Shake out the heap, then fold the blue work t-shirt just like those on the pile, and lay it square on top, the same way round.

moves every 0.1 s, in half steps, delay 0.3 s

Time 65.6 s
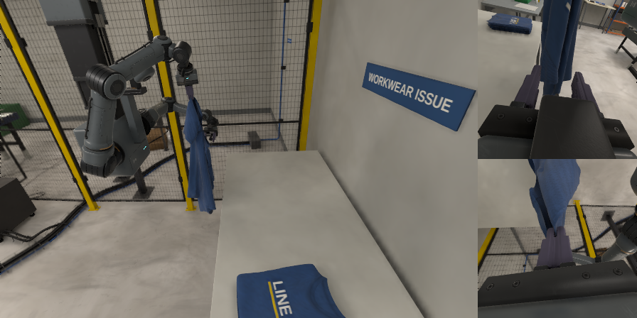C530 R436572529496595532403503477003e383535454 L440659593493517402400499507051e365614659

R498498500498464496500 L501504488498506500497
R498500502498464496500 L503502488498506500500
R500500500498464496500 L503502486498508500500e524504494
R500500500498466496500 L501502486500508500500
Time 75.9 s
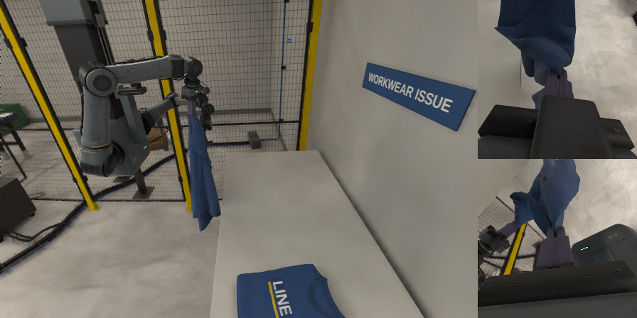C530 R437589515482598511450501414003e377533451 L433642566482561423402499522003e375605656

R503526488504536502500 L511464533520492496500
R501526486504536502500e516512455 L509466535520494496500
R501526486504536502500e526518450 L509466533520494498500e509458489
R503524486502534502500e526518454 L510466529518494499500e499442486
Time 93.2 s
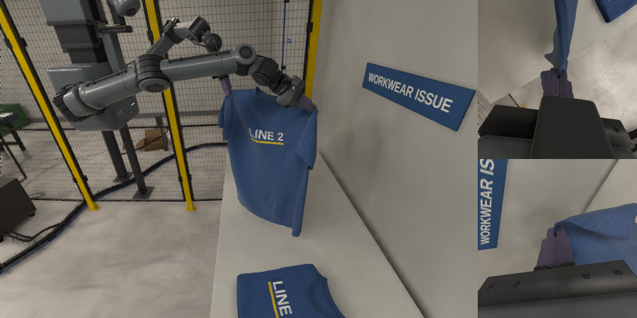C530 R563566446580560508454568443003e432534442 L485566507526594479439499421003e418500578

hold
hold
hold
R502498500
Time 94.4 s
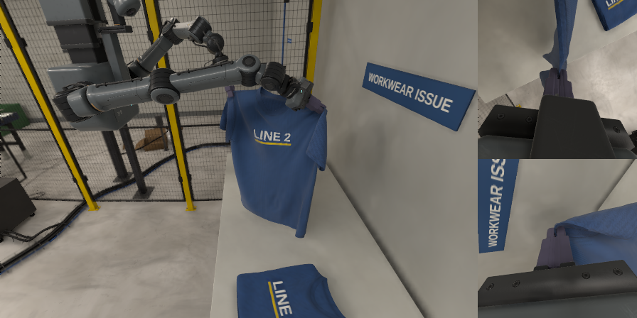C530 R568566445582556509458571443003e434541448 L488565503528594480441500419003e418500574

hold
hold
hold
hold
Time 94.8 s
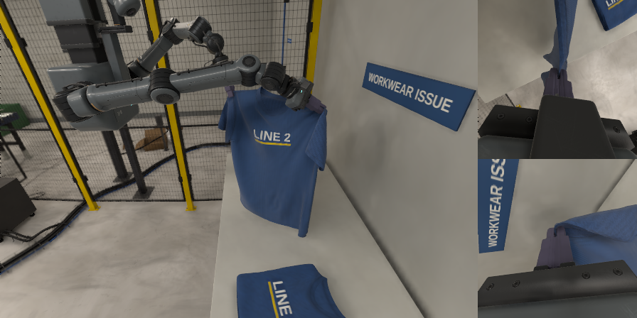C530 R568566445582556509458571443003e434541448 L488565503528594480441500419003e418500574

hold
hold
hold
hold
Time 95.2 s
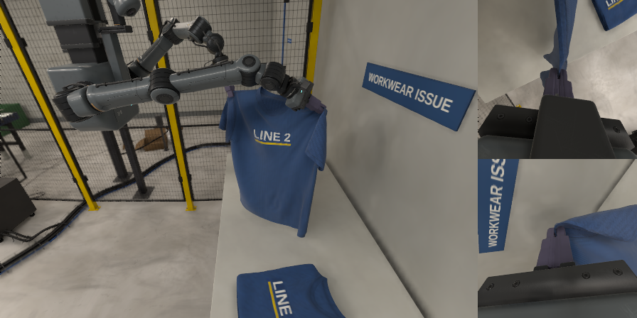C530 R568566445582556509458571443003e434541448 L488566503528594480441500419003e418500574

hold
hold
hold
hold
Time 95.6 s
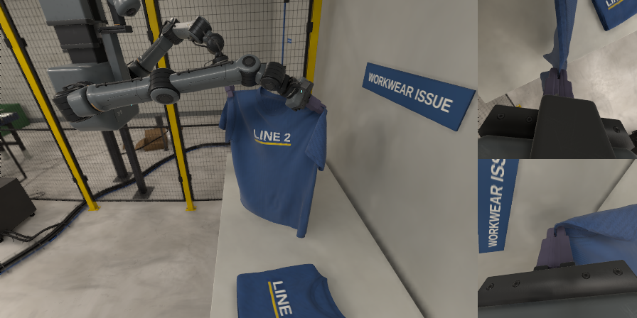C530 R568566445582556509458571443003e434541448 L488566503528594480441500419003e418500574

hold
hold
hold
hold
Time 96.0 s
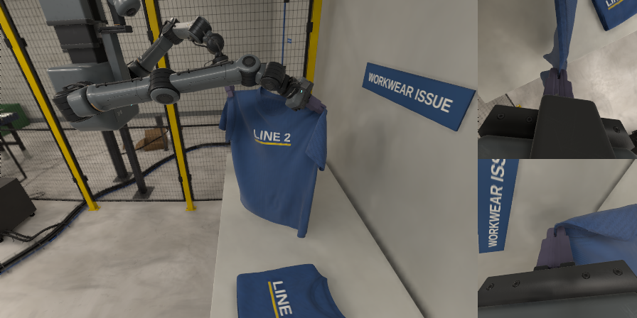C530 R568566445582556509458571443003e434541448 L488566503528594480441500419003e418500574

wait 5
B500502500
B500509500
B500520499
B500532499
B501543499
B501551499
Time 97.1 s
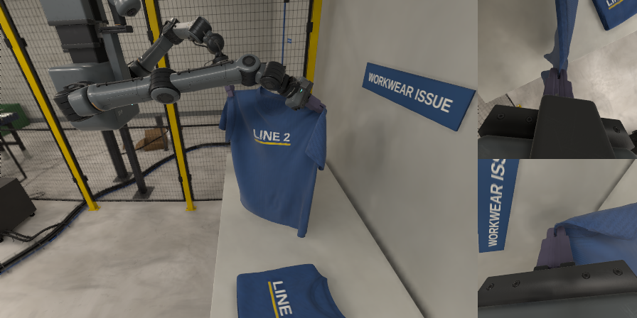C530 R568566449582556509458571443003e434541452 L488566507528594480441500419003e418500578

B501557498
B501561498
B501563498
B501561498
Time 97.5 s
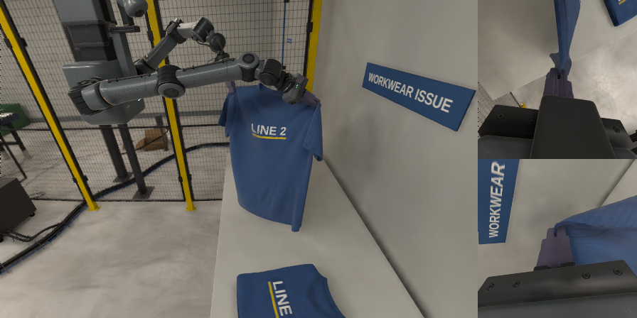C530 R568566470582556509458571443003e434541473 L488565528528594480441500419003e419500600

B500556498
B500549498
B501540499
B501529499
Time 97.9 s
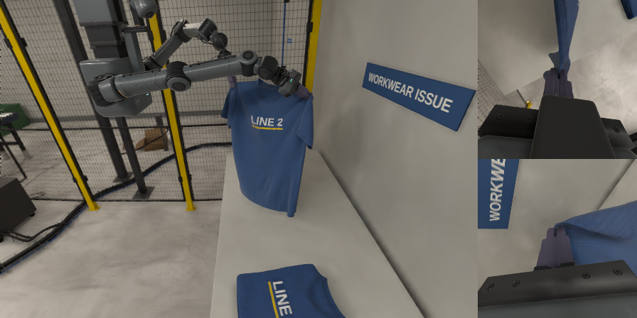C530 R569566496582556508457571444003e435541500 L489565555527594480441500420003e421500627

B500518499
L500500498 B500507501
B500500508
B500498520
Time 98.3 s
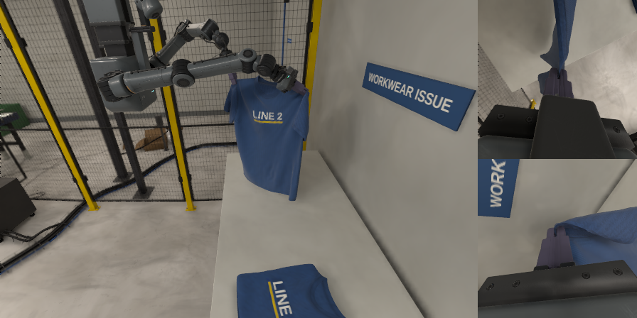C530 R569566509582556508457571444003e435541514 L490565569527594479440500420003e422500640

B500499533
B500500545
B500501555
B500501563
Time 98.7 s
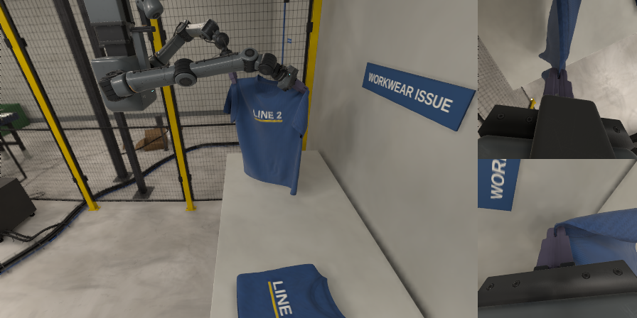C530 R573566522582556513460571441003e439541519 L490566577528594481445500417003e418500645

B500501568
B500500572
B500500573
B500500571
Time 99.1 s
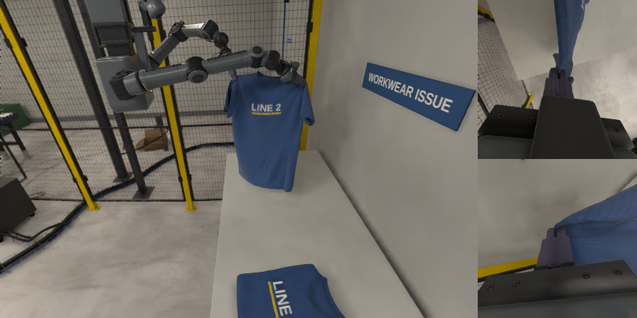C530 R580566567578556528472571435003e449541538 L489565605532594487462500408003e404500658

B500500567
B500500561
B500500553
B500500543
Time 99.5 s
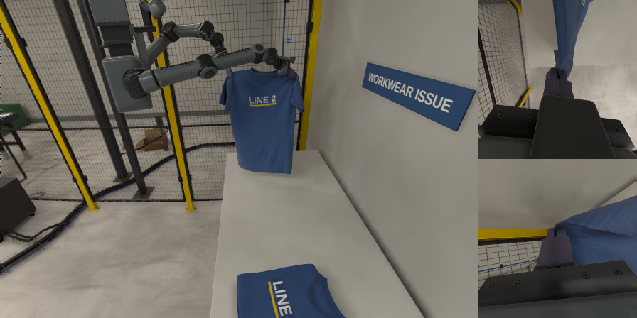C530 R577566619570556544487571430003e455541563 L480565636534594494483500401003e386500670

B500500531
B500500518
hold
hold
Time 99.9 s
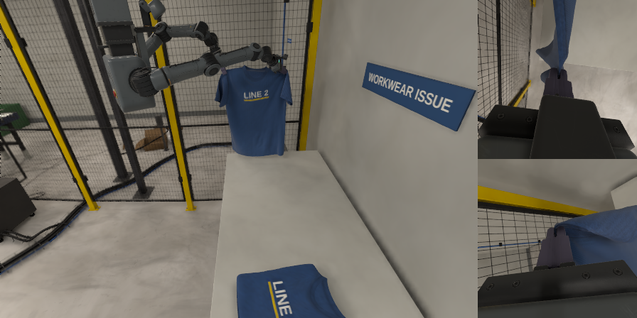C530 R569566651563556553497571429003e457541578 L470566655534594499497500400003e373500675

B500500500
hold
hold
hold
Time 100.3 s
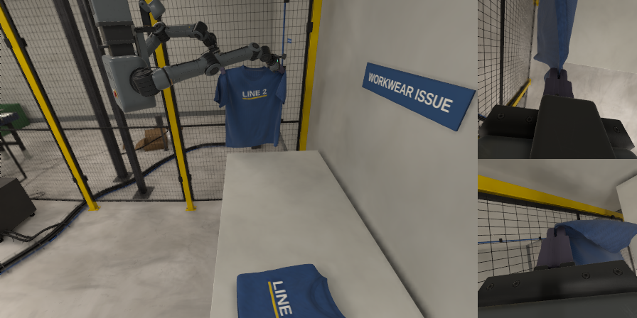C530 R569566653562556554498571429003e457541579 L470566656534594499498500400003e372500675

hold
hold
hold
hold
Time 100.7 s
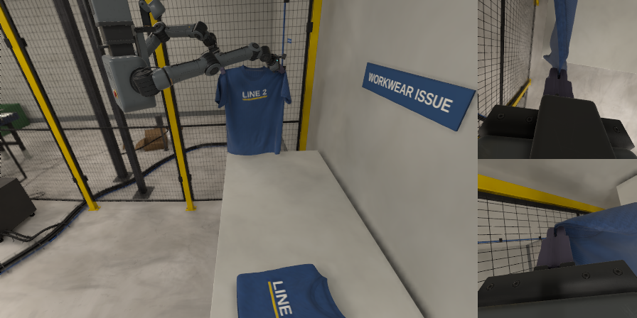C530 R569566654562556554498571429003e457541580 L470566656534594499498500400003e372500675

hold
hold
hold
hold
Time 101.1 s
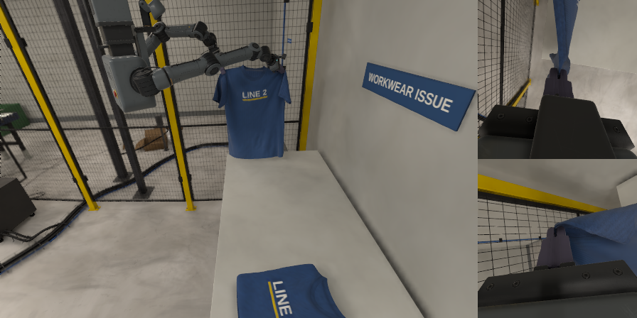C530 R569566654562556554498571429003e457541580 L470566656534594499498500400003e372500675

hold
hold
hold
hold
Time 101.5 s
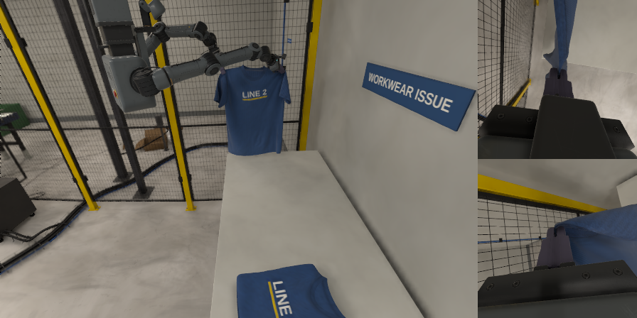C530 R569566654562556554498571429003e457541580 L470566656534594499498500400003e372500675

hold
hold
hold
hold
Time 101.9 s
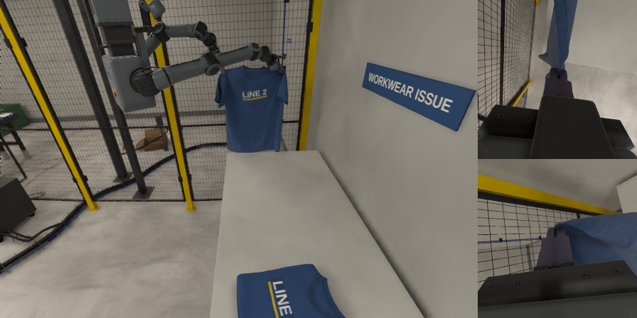C530 R569566654562556554498571429003e457541580 L470566656534594499498500400003e372500675

hold
hold
hold
hold
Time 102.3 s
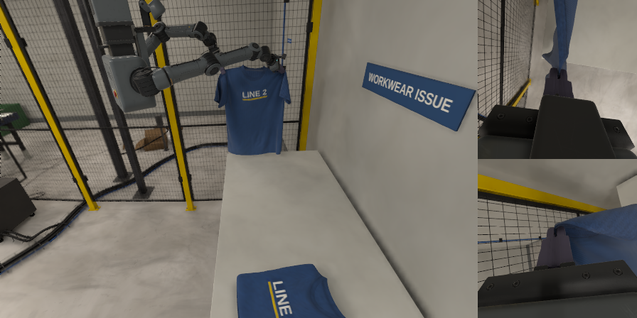C530 R569566654562556554498571429003e457541580 L470566656534594499498500400003e372500675

hold
hold
hold
hold
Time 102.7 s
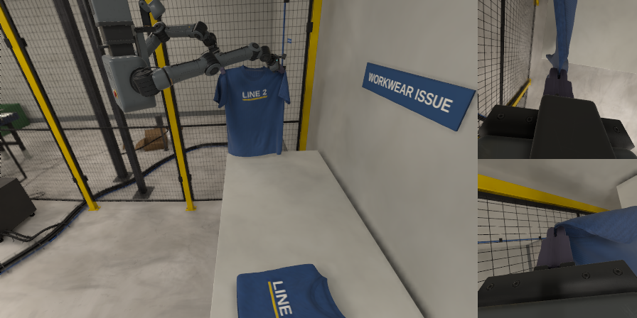C530 R569566654562556554498571429003e457541580 L470566656534594499498500400003e372500675

hold
hold
hold
hold
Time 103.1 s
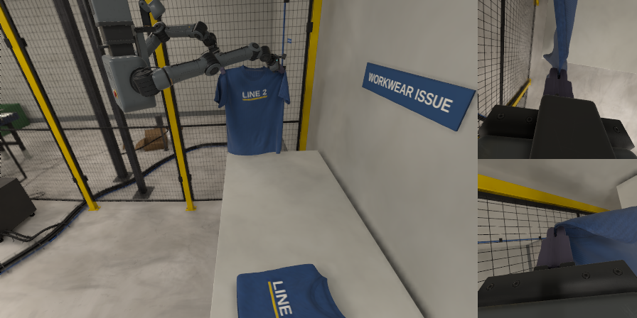C530 R569566654562556554498571429003e457541580 L470566656534594499498500400003e372500675

hold
hold
hold
hold
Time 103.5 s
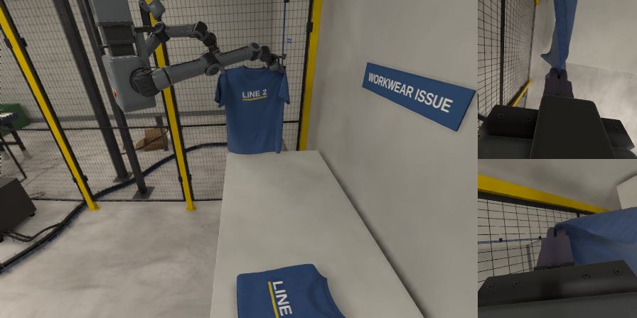C530 R569566654562556554498571429003e457541580 L470566656534594499498500400003e372500675

hold
hold
hold
hold
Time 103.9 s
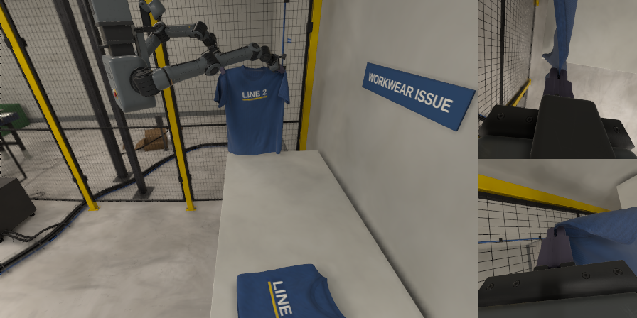C530 R569566654562556554498571429003e457541580 L470566656534594499498500400003e372500675

hold
hold
hold
hold
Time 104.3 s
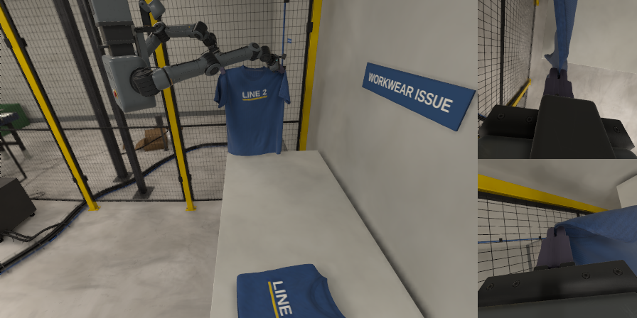C530 R569566654562556554498571429003e457541580 L470566656534594499498500400003e372500675

hold
hold
hold
hold
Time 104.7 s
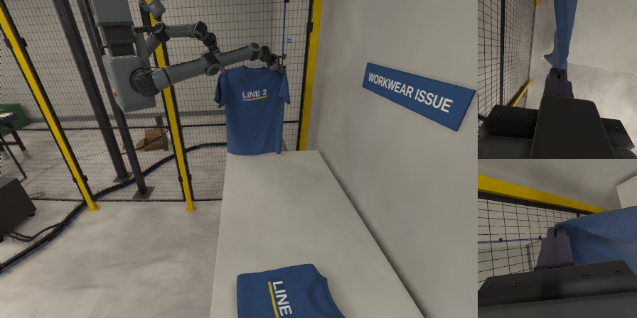C530 R569566654562556554498571429003e457541580 L470566656534594499498500400003e372500675

hold
hold
hold
hold
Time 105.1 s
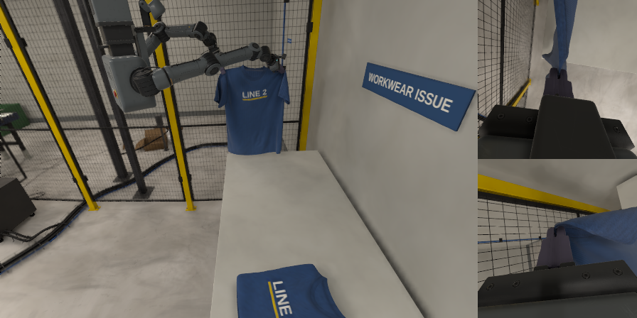C530 R569566654562556554498571429003e457541580 L470566656534594499498500400003e372500675

hold
R500528496 L497528490500498500500
R497552490500498498500 L494556480
R496556474500496498500 L495564464498498500500
R496550456 L498554452
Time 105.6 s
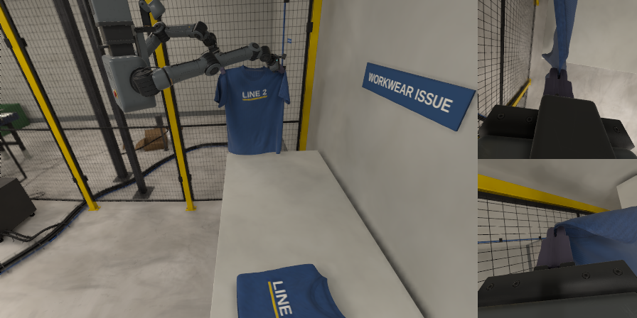C530 R569569654562556554498571429003e458540578 L469568655534594499499500400003e372501676

R498550448 L500552446498500500500
R498552446 L498554446496500500500e521518490
R498554448 L498552448
R500554446 L498552448496500500500
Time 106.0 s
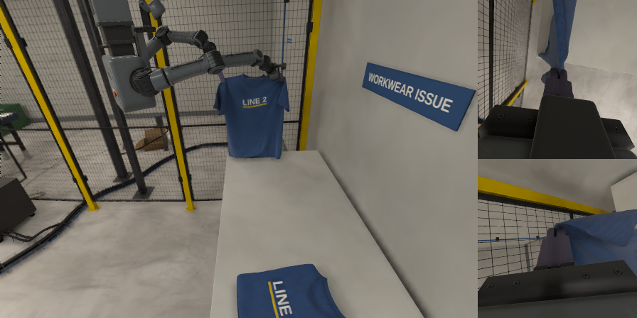C530 R568581645562556555500571429003e466537559 L469581646534594499499499400003e377507676

R500554446 L500552446
R500552446 L500552446498500500500
R502552446 L498552446496500500500
R500552448 L498552448
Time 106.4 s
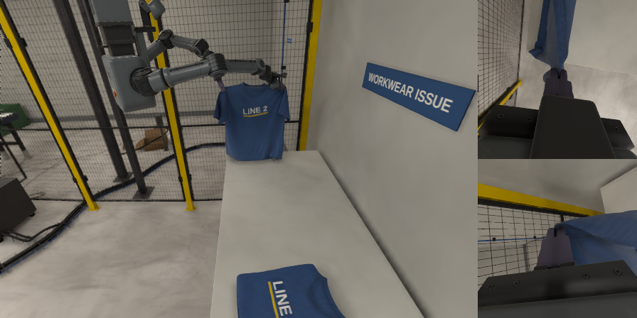C530 R568593633562556555499571429003e469540545 L469593634534594496499496400003e382512674

R500554448 L500552448498500498500e524526476
R500552446 L500550446496500498500e522524474
R500552446 L498552448
R500552448 L498552448496500500500
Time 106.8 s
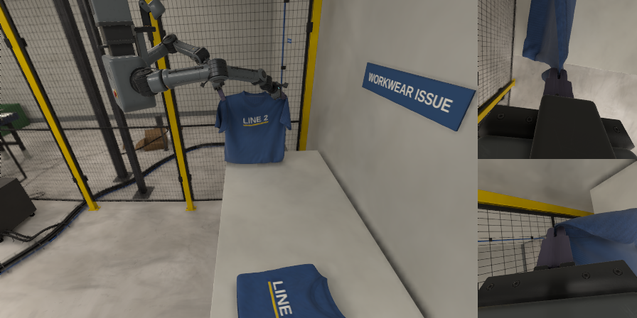C530 R568605621562556555499571429003e470544534 L469605622534594494499494400003e388519669

R500552448 L500550446
R500554446 L500552446498500500500
R500552446 L498552446496500500500e524548474
R500552446 L498552446e521564484
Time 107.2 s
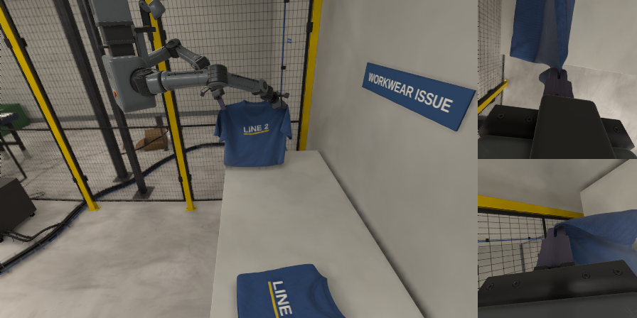C530 R568616609562556555499571429003e470550526 L469617610534594492499492400003e394526663

R500552448 L500552448496500498500e521574482
R500552448e494536470 L498552448e518578478
R500552448e492540471 L498552448498500500500e514574473
R499552444e494536476 L500552446496500500500e511574467
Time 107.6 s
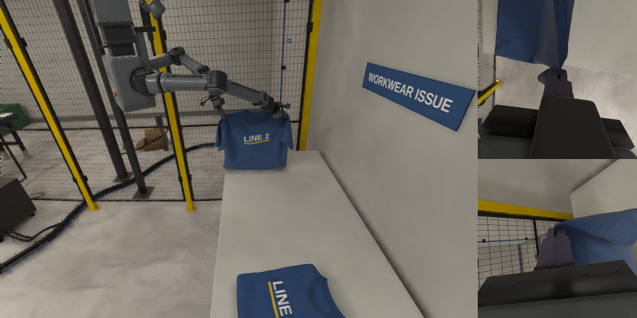C530 R568629597562556555499571429003e469555519 L469629598534593489499489401003e399540658

R500552446e495516490 L500552446e507574465
R500550450e493528487 L498550450e501570466
R500530470 L497532468498498500500e500546476
hold
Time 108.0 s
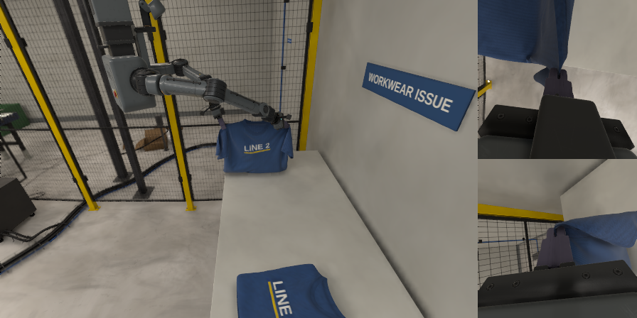C530 R568640585562556555499571429003e468562515 L469640586534593487499487401003e401556651

hold
L502498502
hold
hold
